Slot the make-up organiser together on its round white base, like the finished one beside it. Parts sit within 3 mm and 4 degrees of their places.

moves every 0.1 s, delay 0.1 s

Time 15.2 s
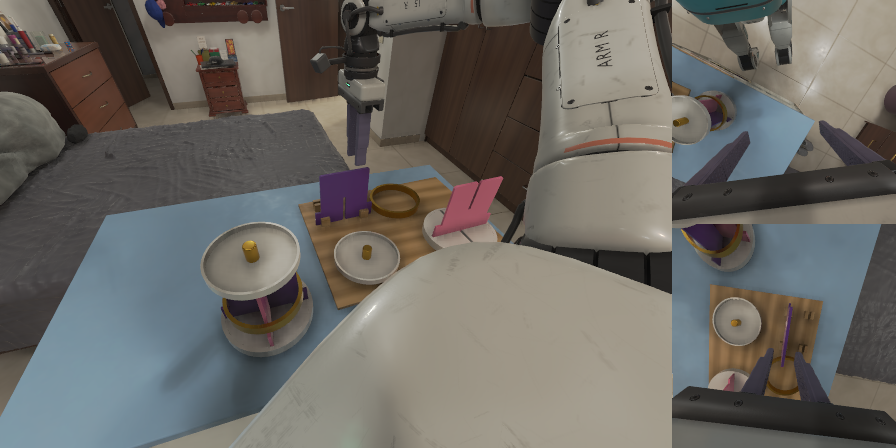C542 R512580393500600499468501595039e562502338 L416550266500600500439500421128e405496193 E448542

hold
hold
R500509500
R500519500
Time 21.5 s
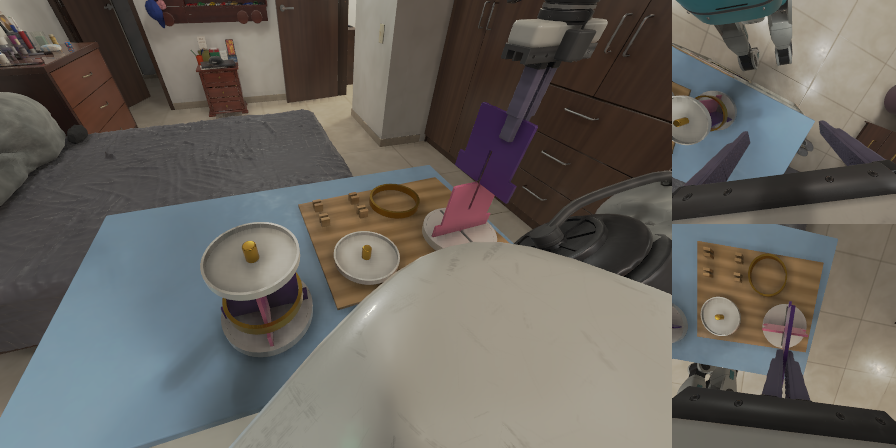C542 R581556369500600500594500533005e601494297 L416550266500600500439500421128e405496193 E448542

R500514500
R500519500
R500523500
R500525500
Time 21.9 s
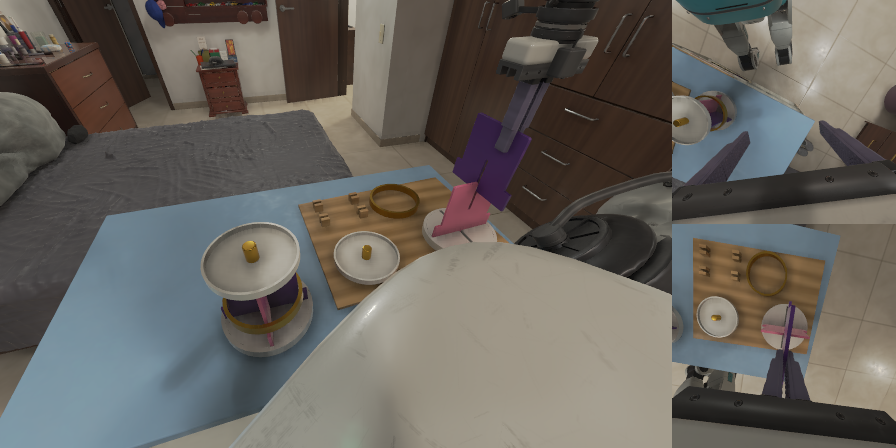C542 R581563370500600501594500533005e602496297 L416550266500600500439500421128e405496193 E448542

R500525500
R499525500
R499524500
R500525500
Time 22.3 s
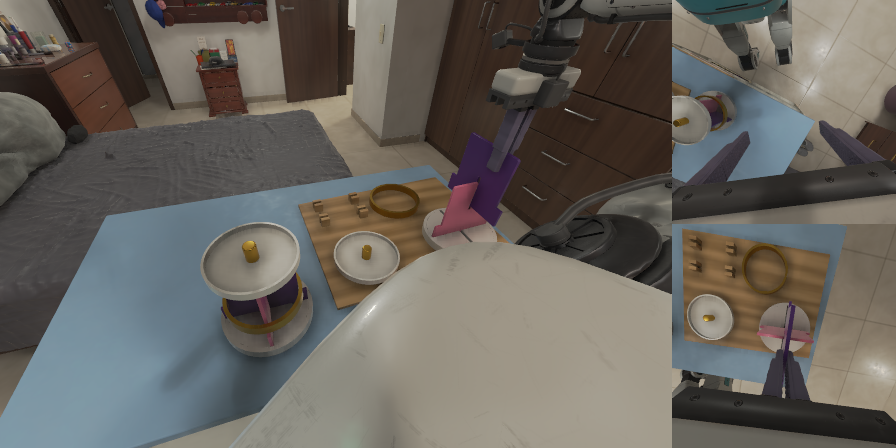C542 R581573370500600501594500533005e603498298 L416550266500600500439500421128e405496193 E448542

R500527500
R499527500
R499526500
R499521500
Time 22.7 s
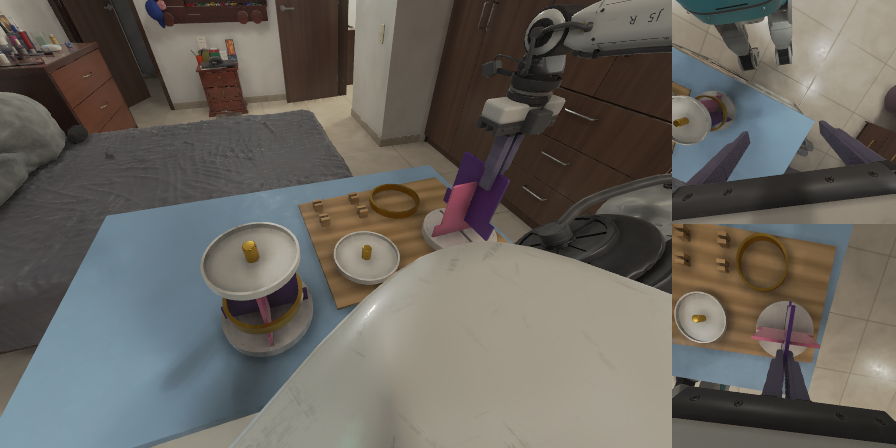C542 R581584369500600500594500533005e604500300 L416550266500600500439500421128e405496193 E448542

R499516500
R499512500
R499510500
R500509500
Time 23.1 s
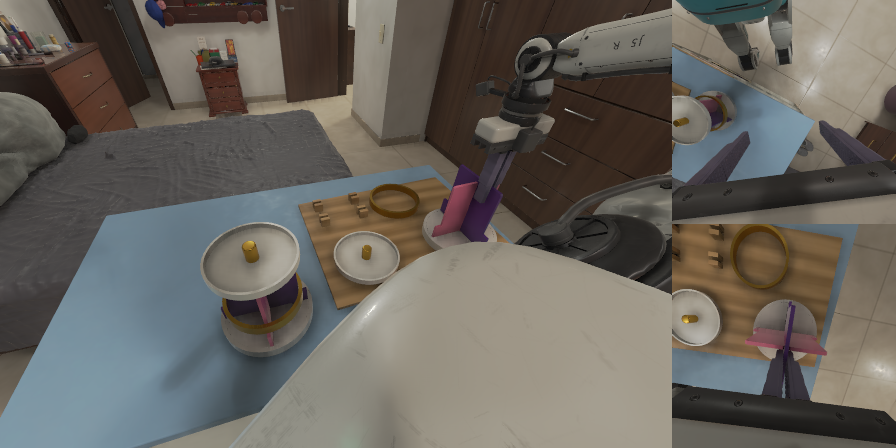C542 R581591369500600500594500533005e604502301 L416550266500600500439500421128e405496193 E448542

R500509500
hold
hold
R499504500500500500533
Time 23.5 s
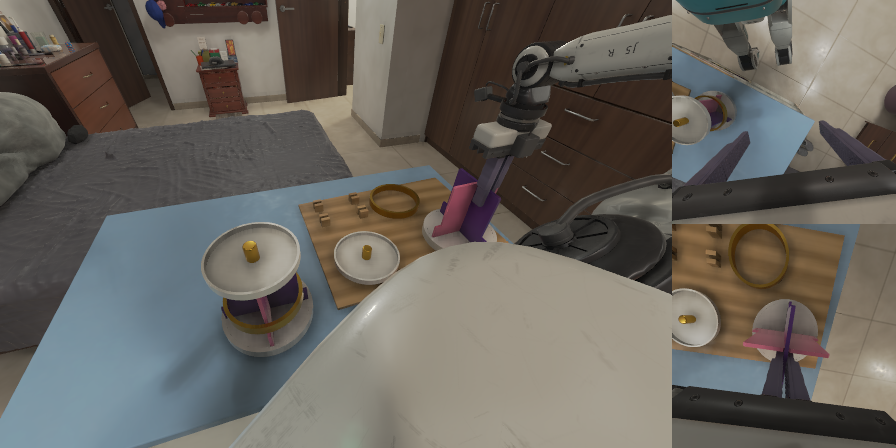C542 R581593370500600500595500533005e604503302 L416550266500600500439500421128e405496193 E448542

R499502500
hold
hold
hold
hold
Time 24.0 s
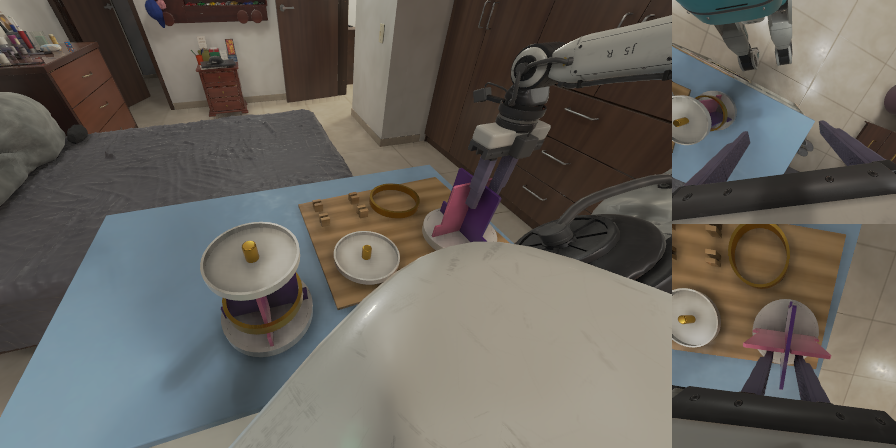C542 R580593369500600500595500533038e604503302 L416550266500600500439500421128e405496193 E448542

hold
hold
R501488500
R500476500500499500500
R497464502500497500500
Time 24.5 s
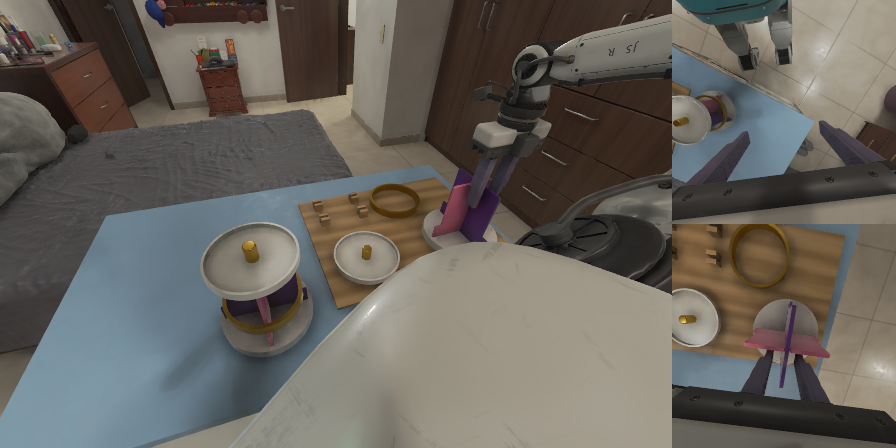C542 R580591369500600500595500533038e604502301 L416550266500600500439500421128e405496193 E448542

R492458505500493500500
R477469513500489500500
R464485521500486500500
R458501524499484500500
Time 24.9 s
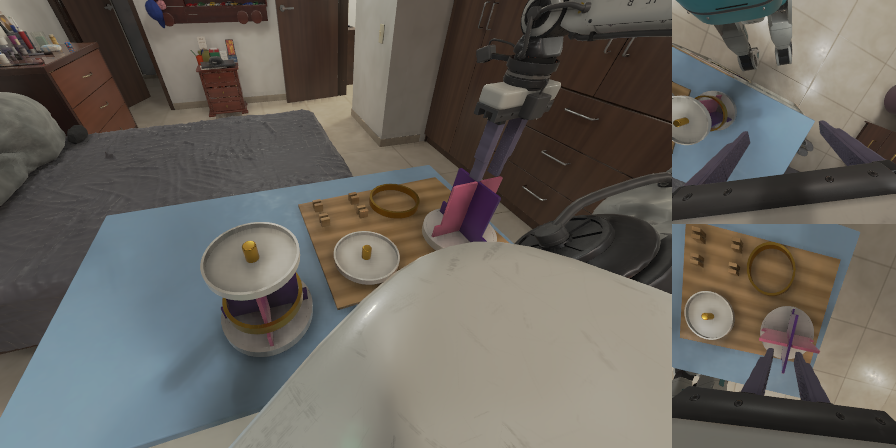C542 R576576372500600501591500542038e602499302 L416550266500600500439500421128e405496193 E448542

R457510525499484500500e486518539
R458517524500485500500e486523538
R460521523501485501500
R462526522501484501500
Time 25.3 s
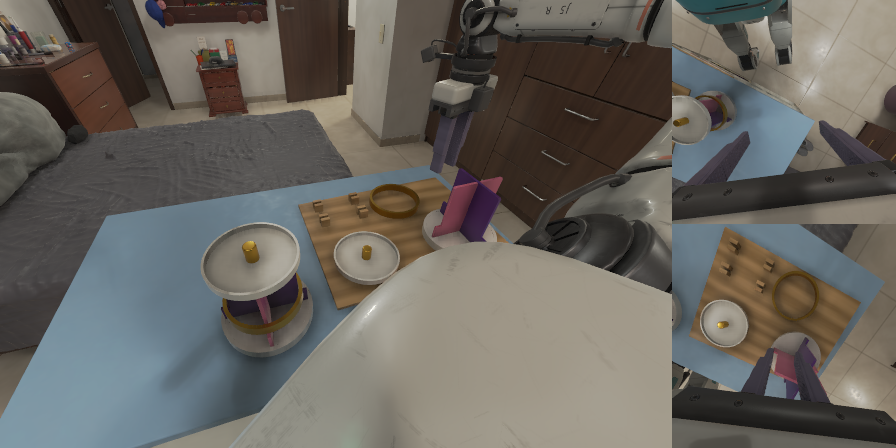C542 R557579383501600499578500563038e596507319 L416550266500600500439500421128e405496193 E448542

R464530520501484500500
R469535518500485500500
R475538515500485500500
R483536510501487501500
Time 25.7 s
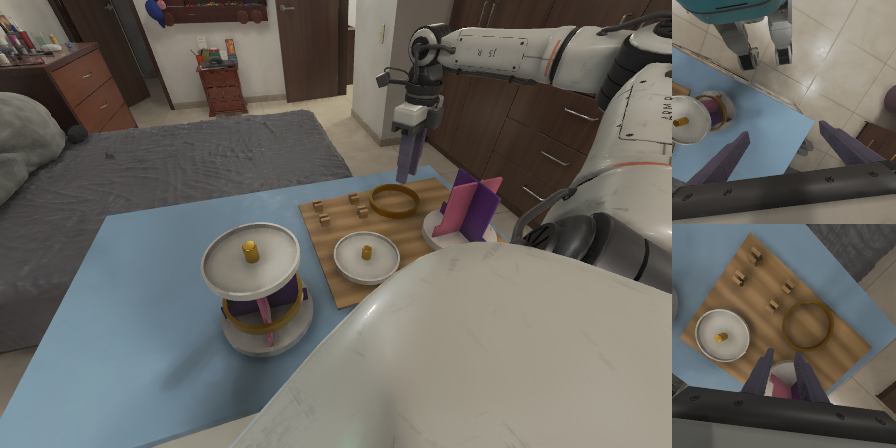C542 R541592391501600499561500579038e588522333 L416550266500600500439500421128e405496193 E448542

R491530506501490501500e496537506
R494526505501492500500e496545504
R496525503501494500500e497535501
R496519502e498513501
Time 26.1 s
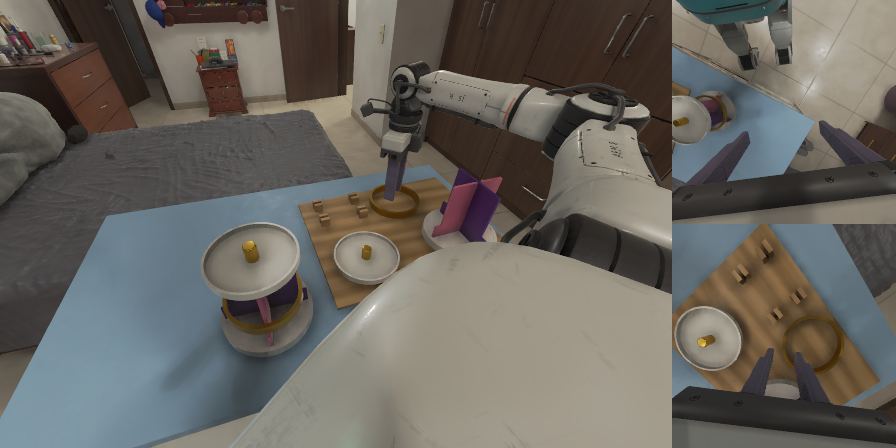C542 R537607394500600499547500588038e585541337 L416550266500600500439500421128e405496193 E448542

R500510499500499500500e500502500
R500501500
hold
hold
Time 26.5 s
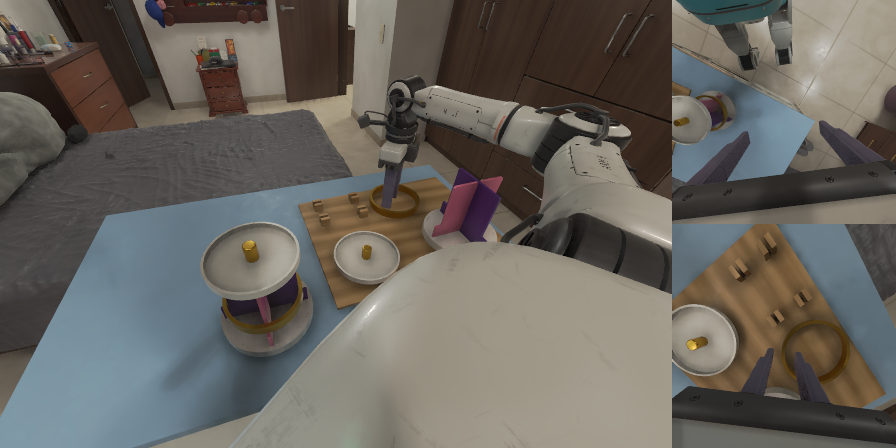C542 R536611395500600500544500590038e585545337 L416550266500600500439500421128e405496193 E448542

R499508500
R498517500
R498521500
R499520500
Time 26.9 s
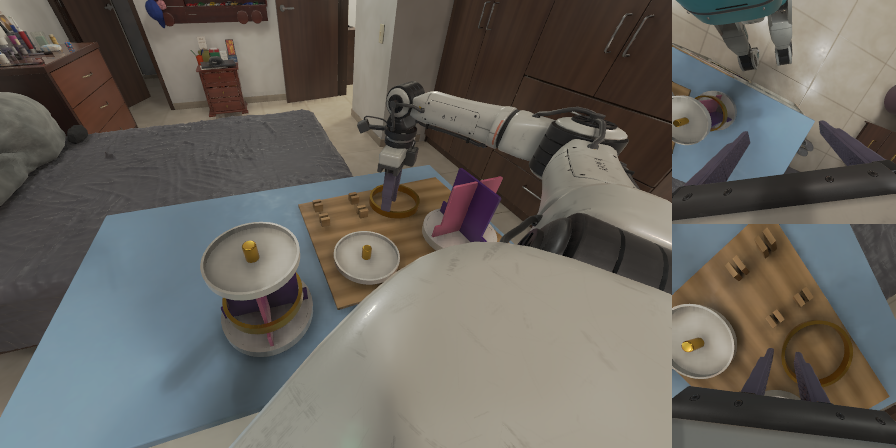C542 R536615395500600500544500590038e584547337 L416550266500600500439500421128e405496193 E448542

R500516500
R500512500
R501506500
hold
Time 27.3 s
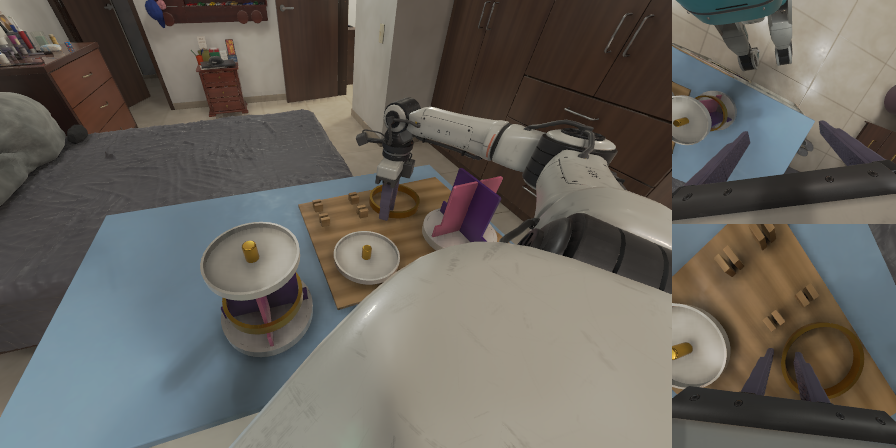C542 R536623394500600500544500590038e584550337 L416550266500600500439500421128e405496193 E448542

R500499500501499500500
hold
R500500500500500500500
hold
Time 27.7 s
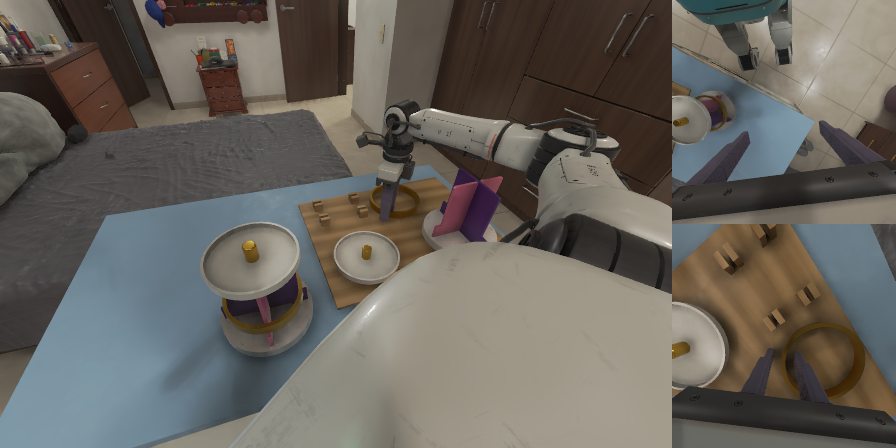C542 R536623394500600500543500590038e584549337 L416550266500600500439500421128e405496193 E448542

hold
R500500500500500500462
hold
hold
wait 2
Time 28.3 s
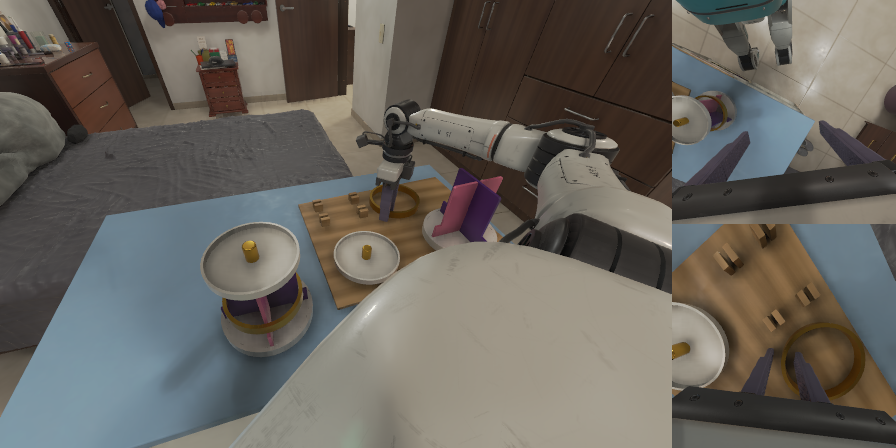C542 R536623394500600500544500590026e584550337 L416550266500600500439500421128e405496193 E448542

hold
hold
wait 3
R500488500
R500474500
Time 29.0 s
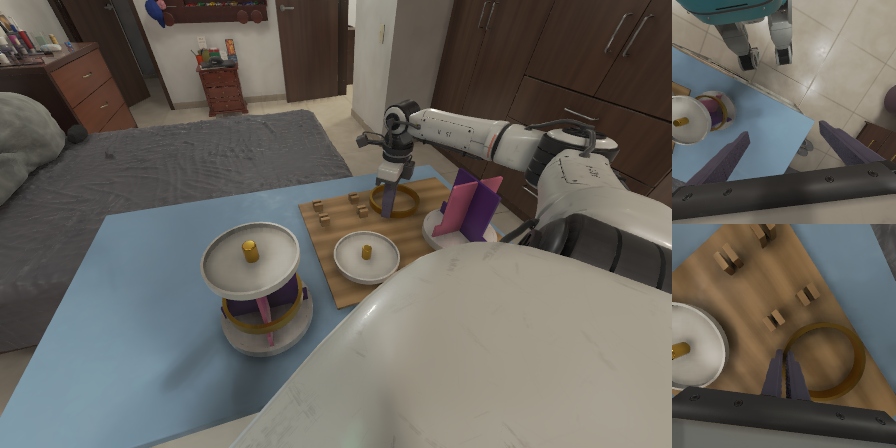C542 R536623394500600500544500590007e584550337 L416550266500600500439500421128e405496193 E448542

R500460499
R502450498
R505446496
R508446492
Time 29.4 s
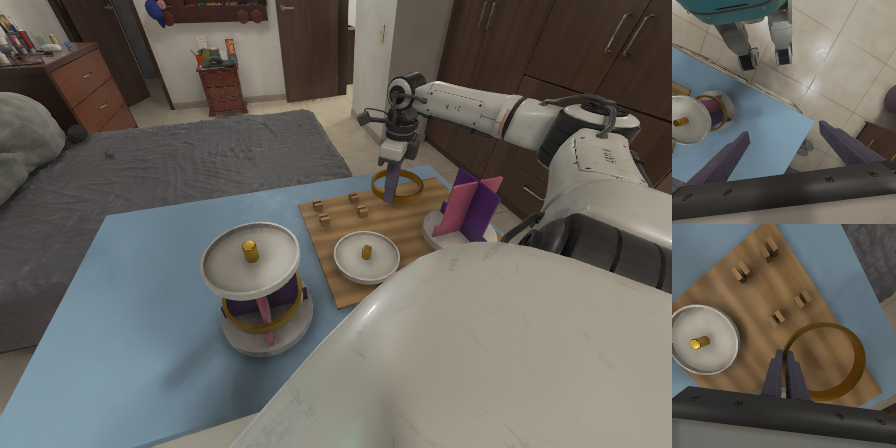C542 R536603394500600500544500590007e586534337 L416550266500600500439500421128e405496193 E448542

R513449487
R519454481
R525460476
R530466471
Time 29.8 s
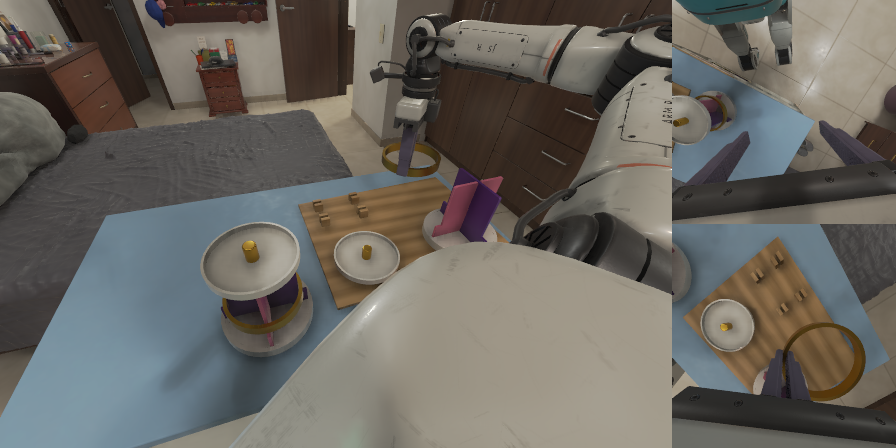C542 R543582387500600501544499590007e592514327 L416550266500600500439500421128e405496193 E448542

R535475467
R537483464
R538491463
R538497464e522496457
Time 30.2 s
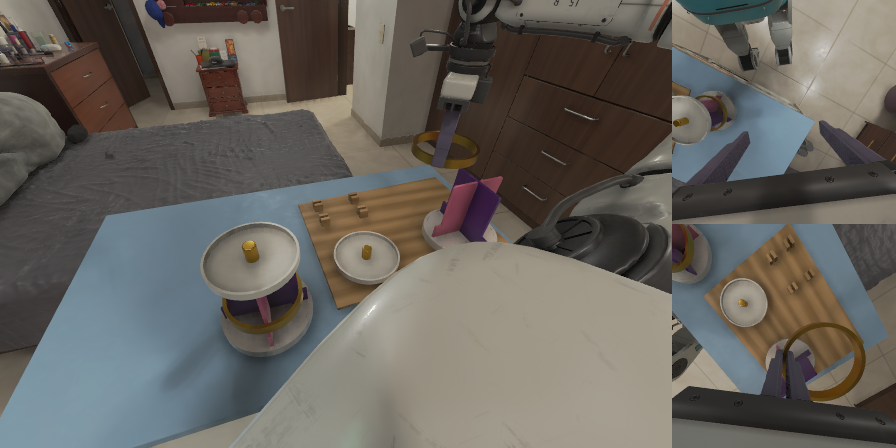C542 R556572375499600501544500590007e600506313 L416550266500600500439500421128e405496193 E448542

R532505469499500499500e519503464
R525512477
R514516488
R504516496
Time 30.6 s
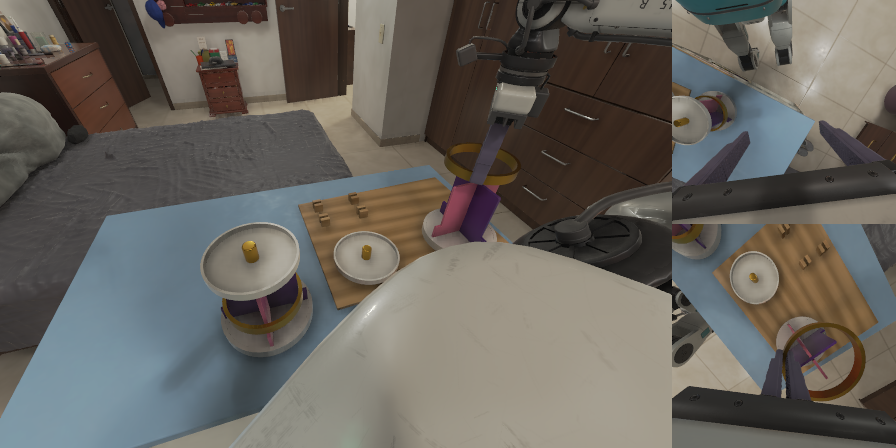C542 R571575360499600500544500590007e609506295 L416550266500600500439500421128e405496193 E448542

R500510500
hold
hold
hold
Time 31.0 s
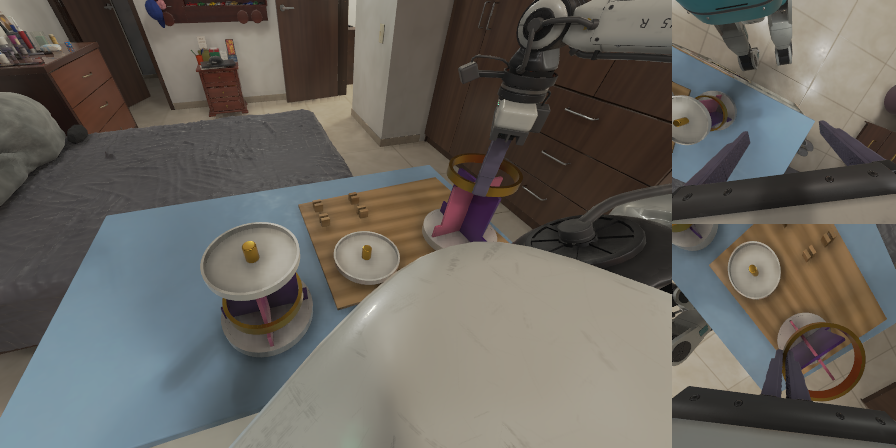C542 R571579360500600500544500590007e609506295 L416550266500600500439500421128e405496193 E448542

R499503500
R499506500501500500500
R499507500
R500507500
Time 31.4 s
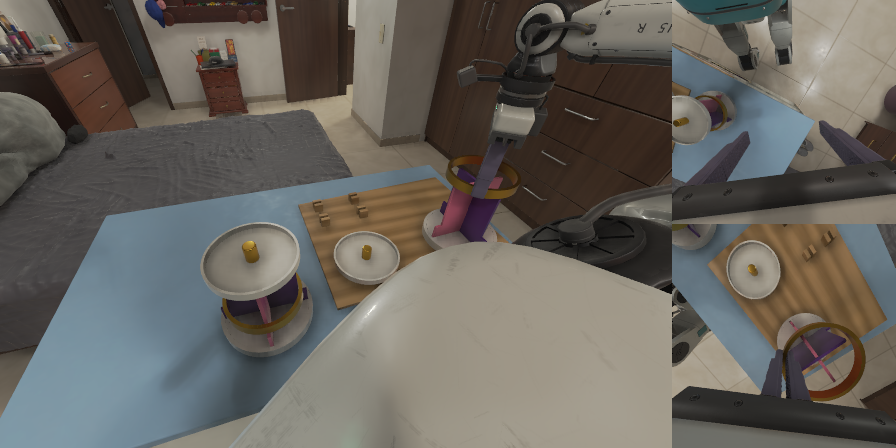C542 R571581360500600501544500590007e609507295 L416550266500600500439500421128e405496193 E448542

R500508500
R500510500
R500514500
R500519501
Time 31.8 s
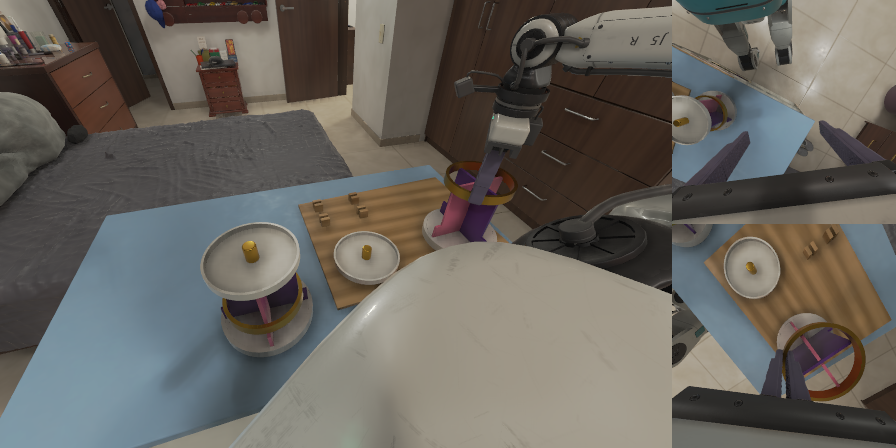C542 R571585360500600501544500590007e609507295 L416550266500600500439500421128e405496193 E448542

R500524500
R500528500
R500530500
R500529500
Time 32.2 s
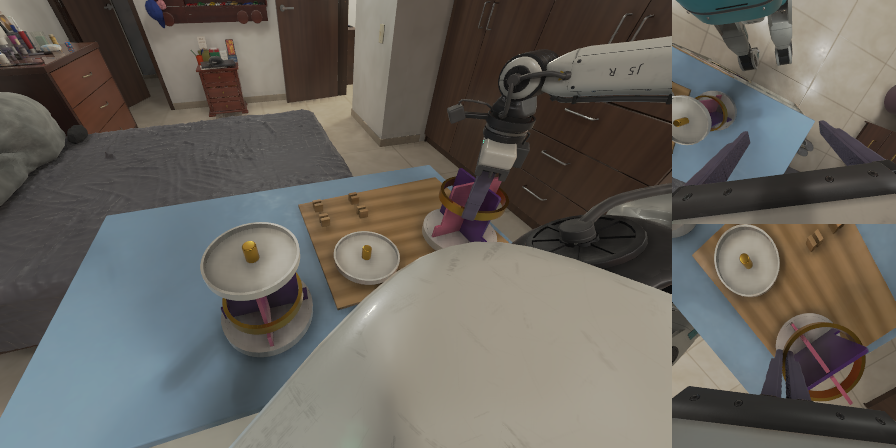C542 R571596360500600500544500590007e609509298 L416550266500600500439500421128e405496193 E448542

R500526500
R500521500
R500515500
R500510500
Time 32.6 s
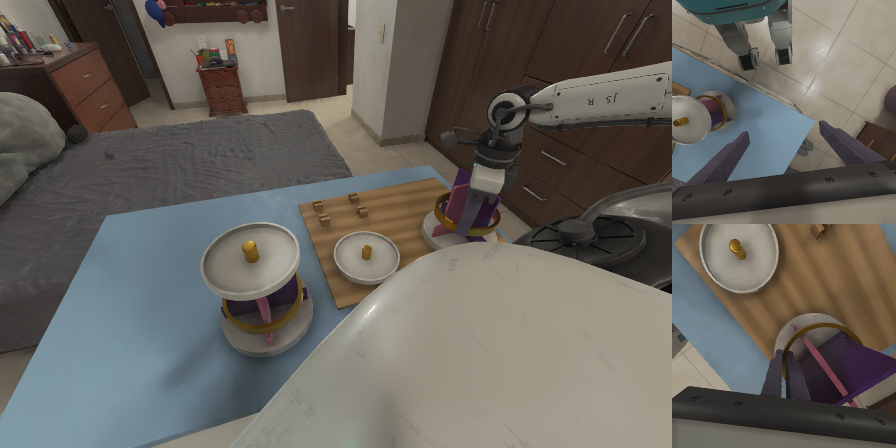C542 R571607360500600500544500590007e609511301 L416550266500600500439500421128e405496193 E448542

R500506500
R500504500
R500502500
hold
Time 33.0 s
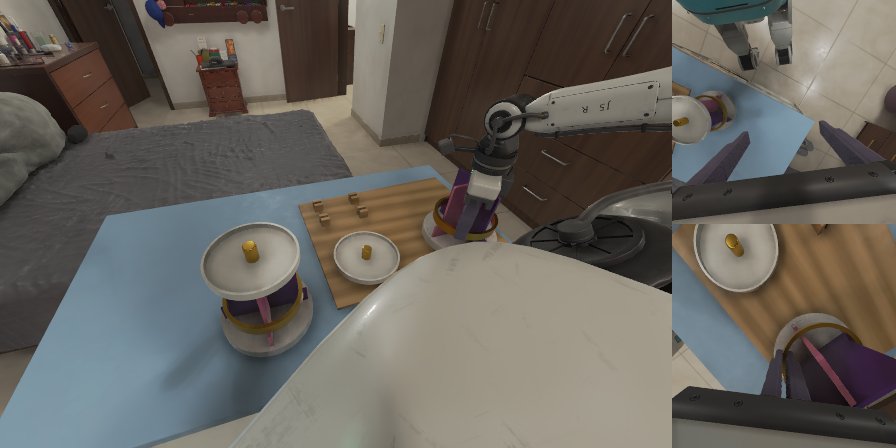C542 R571609360500600501544499590007e609511302 L416550266500600500439500421128e405496193 E448542

hold
R500501500500500500532
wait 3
R500500500
hold
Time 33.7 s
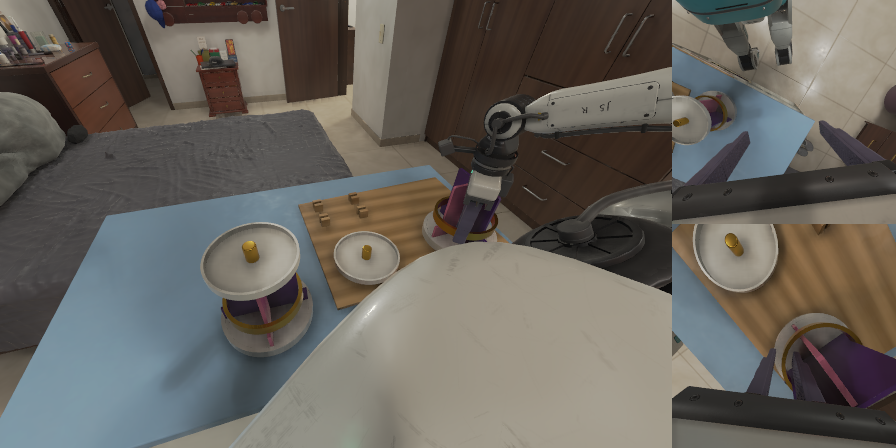C542 R571610360500600501544499590039e609511302 L416550266500600500439500421128e405496193 E448542

hold
hold
R500490500e502502496
R499479498
R490474491
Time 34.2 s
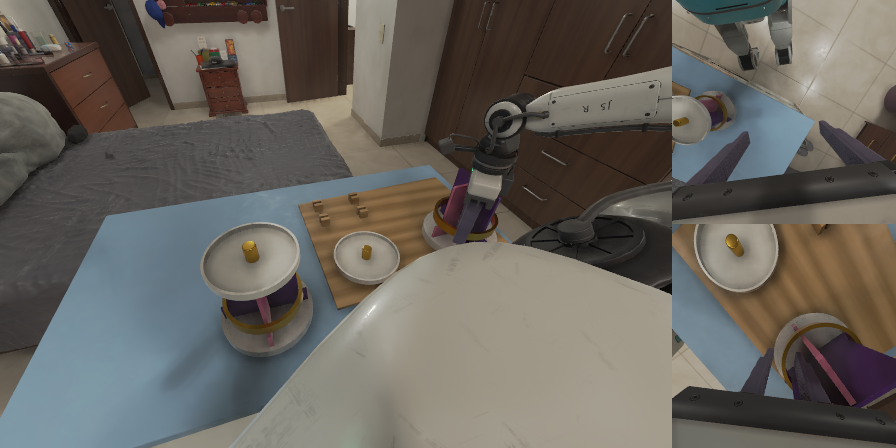C542 R571608360500600501544499590039e609511301 L416550266500600500439500421128e405496193 E448542

R480474484499500500500
R469483480
R461492479
R456498482
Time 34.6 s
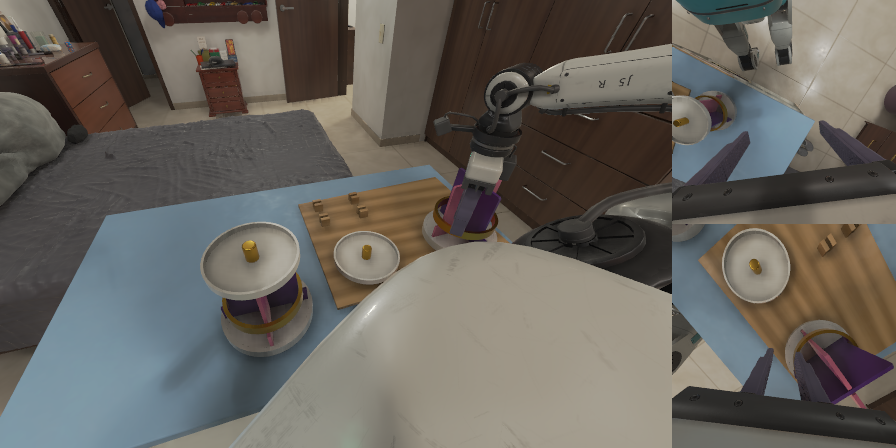C542 R560597353500600501544499590039e608508300 L416550266500600500439500421128e405496193 E448542

R454501487
R453504494e488515536
R453506499e484522542
R453508505e479528545
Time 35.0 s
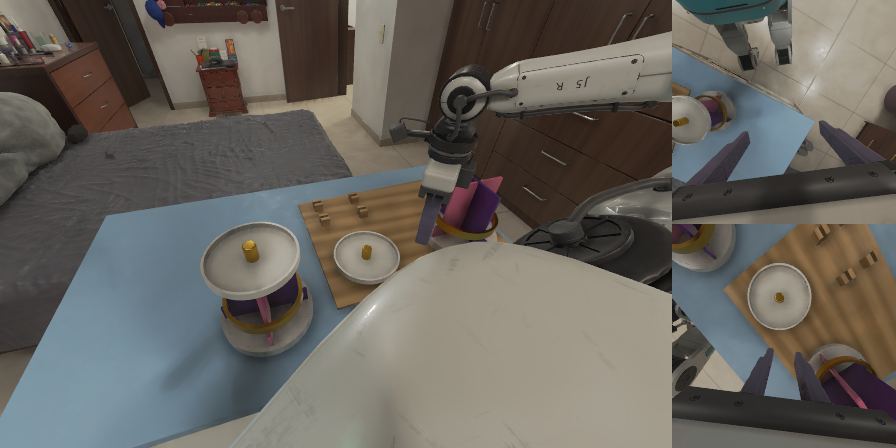C542 R540598348500600500544499590039e603514315 L416550266500600500439500421128e405496193 E448542

R455510511
R461513514
R469515514
R482517510
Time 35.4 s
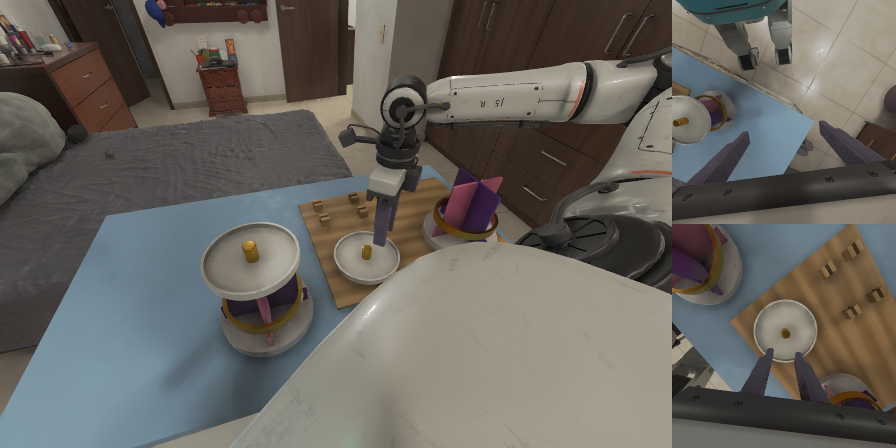C542 R524602352500600500544500590039e594525329 L416550266500600500439500421128e405496193 E448542

R493517504
R499510501
hold
R500500500500500500500
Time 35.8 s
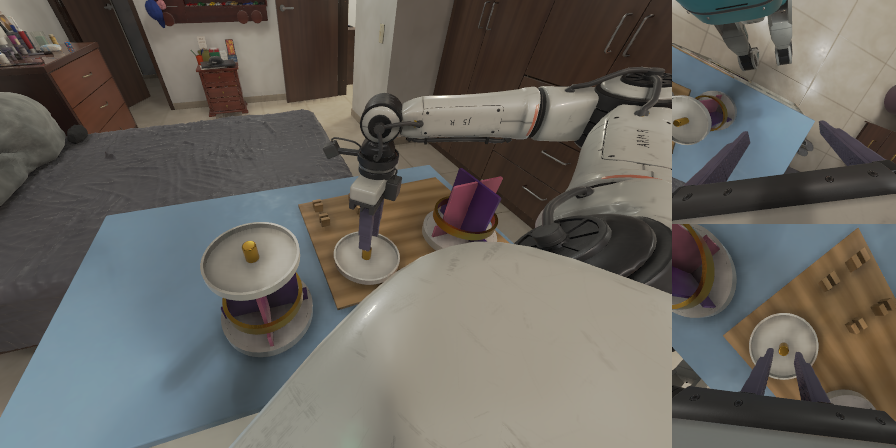C542 R519608355500600500544500590039e590532333 L416550266500600500439500421128e405496193 E448542

hold
hold
R499509500
R499517499
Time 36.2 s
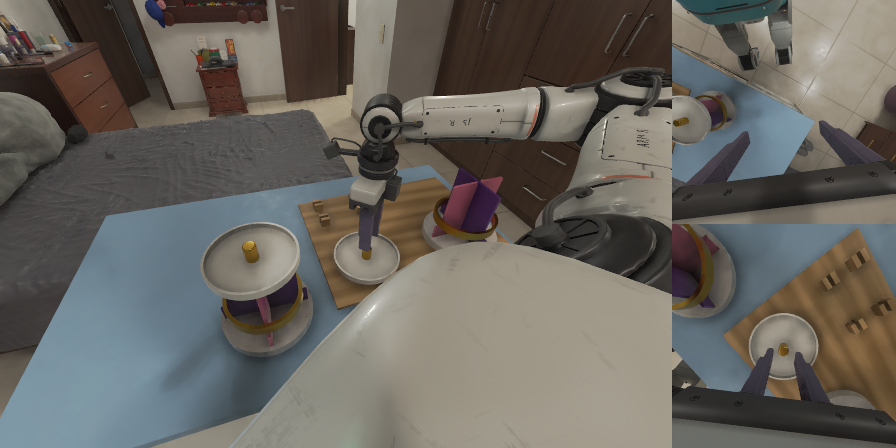C542 R519608355500600500544500590039e590532333 L416550266500600500439500421128e405496193 E448542

R500521499
R500519500
R500516500
R499511500
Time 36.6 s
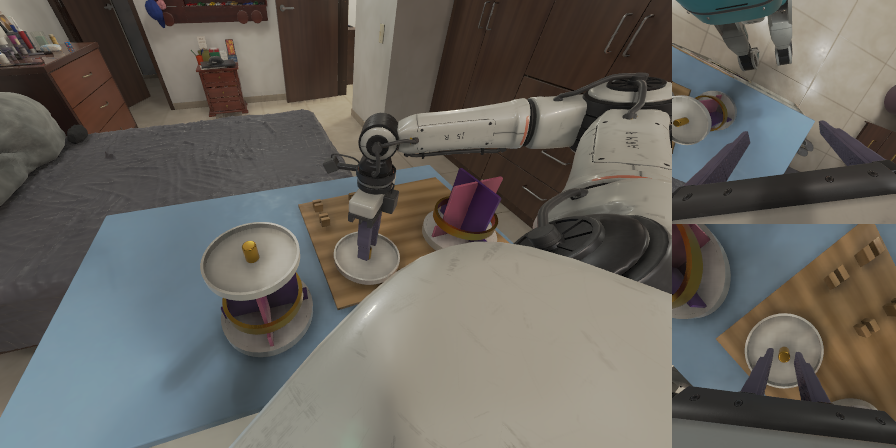C542 R518617354500600500544500590039e589534334 L416550266500600500439500421128e405496193 E448542

R500506500
hold
hold
hold
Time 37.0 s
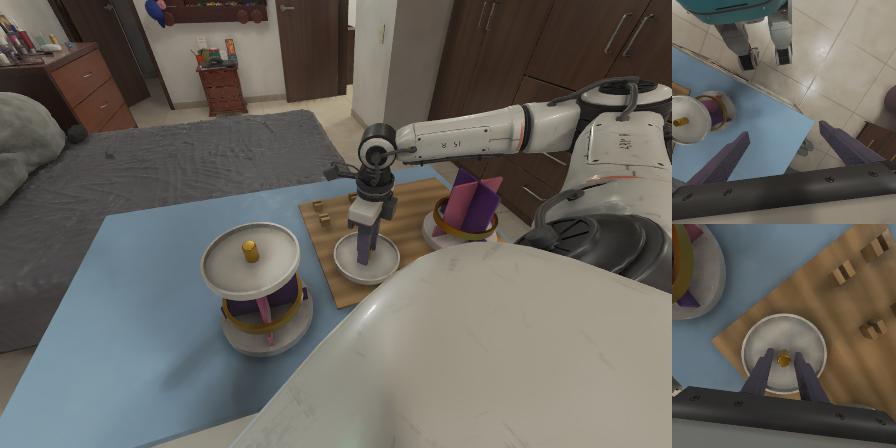C542 R518620354500600500544500590039e589534335 L416550266500600500439500421128e405496193 E448542

R499500500500500500461
hold
hold
hold
hold
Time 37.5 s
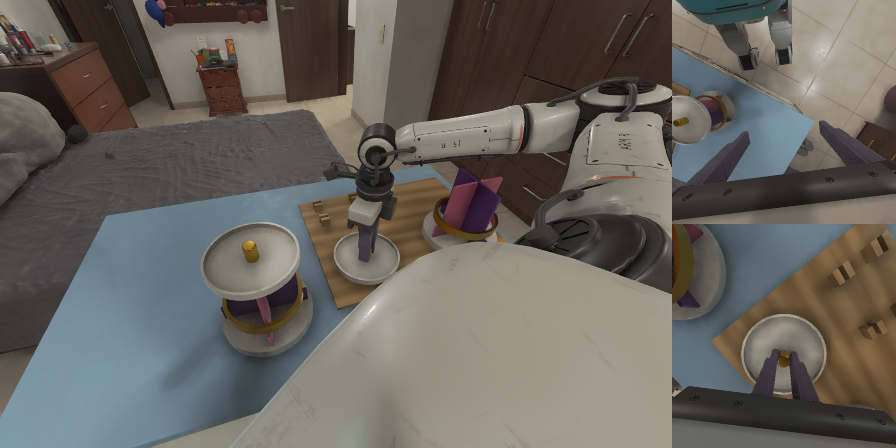C542 R518620354500600500544500590021e589535335 L416550266500600500439500421128e405496193 E448542

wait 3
R501489500
R501476500
R503462501
R507452503
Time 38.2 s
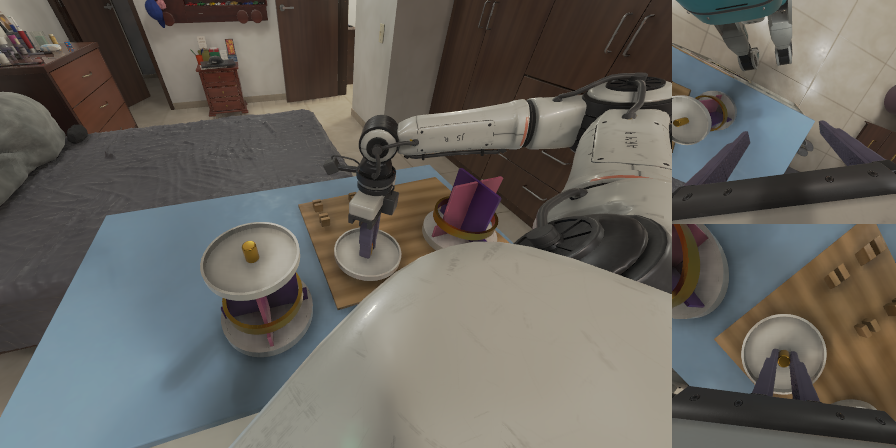C542 R519613354500600500544500590021e590532333 L416550266500600500439500421128e405496193 E448542

R513450505
R518453506
R525457508
R531460511e516485480
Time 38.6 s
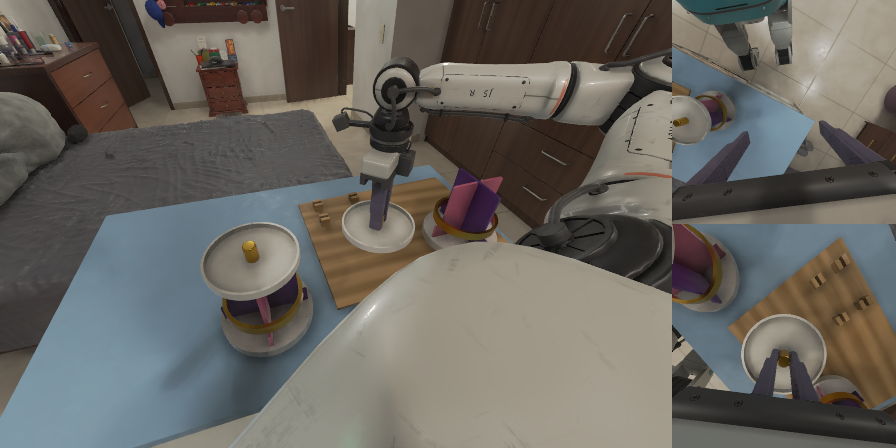C542 R524594356500600500544500590021e594526329 L416550266500600500439500421128e405496193 E448542

R536465513e516485478
R540471513e514484477
R543476514
R544480516
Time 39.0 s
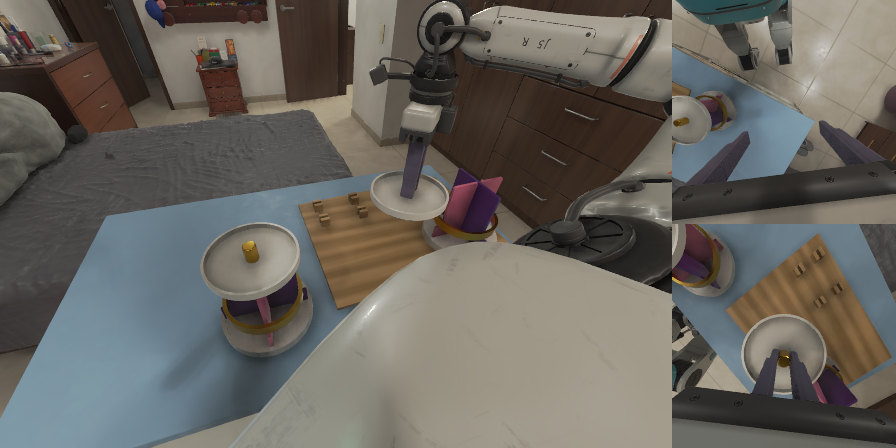C542 R539578362500600500544500590021e601518319 L416550266500600500439500421128e405496193 E448542

R546484516
R547487517
R548491517
R547495516
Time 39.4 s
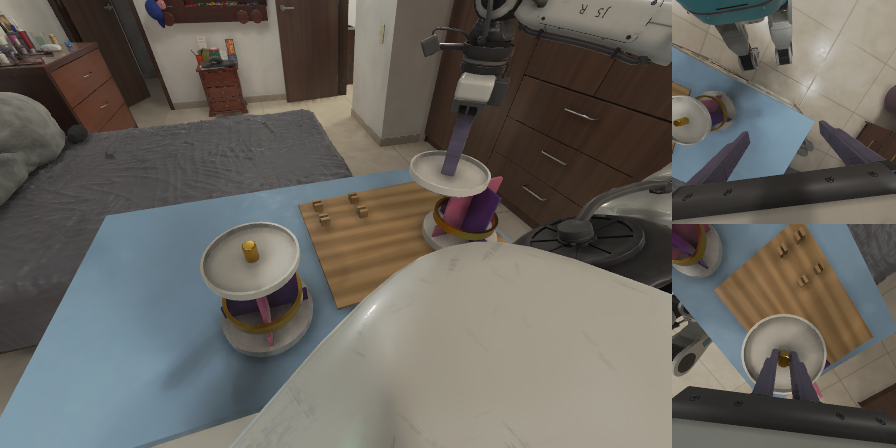C542 R559571369500600500544501590021e605514310 L416550266500600500439500421128e405496193 E448542

R541502514
R531509511
R517513506
R506514502
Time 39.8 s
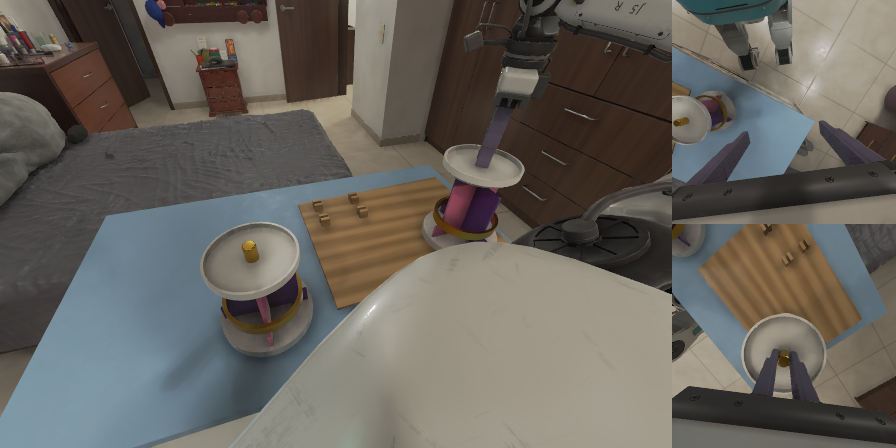C542 R577572375500600500544501590021e607514307 L416550266500600500439500421128e405496193 E448542

R501509500
hold
hold
hold
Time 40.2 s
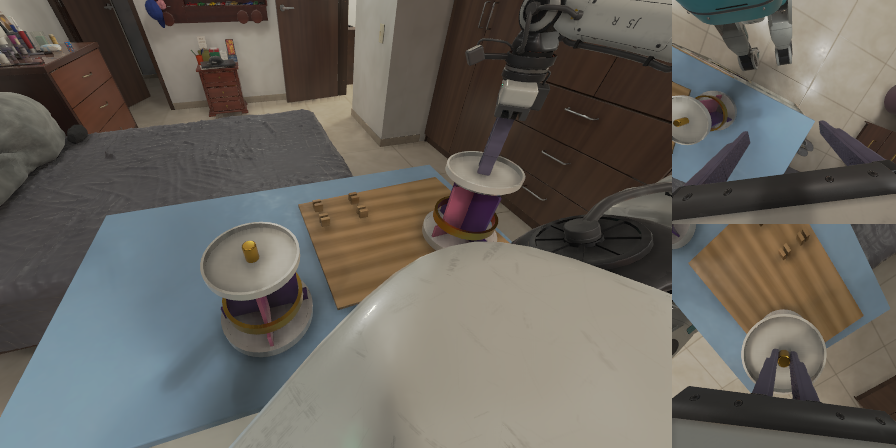C542 R579576376500600500544500590021e608514306 L416550266500600500439500421128e405496193 E448542

R499502499
R498505499
R499507499
R500507499
R500506500
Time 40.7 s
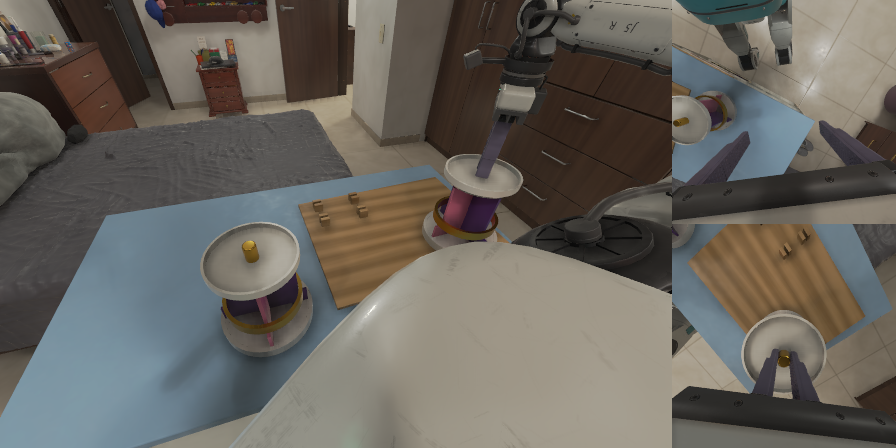C542 R578578375500600500544500590021e608515306 L416550266500600500439500421128e405496193 E448542

R500505500
R500505500
R500505500
hold
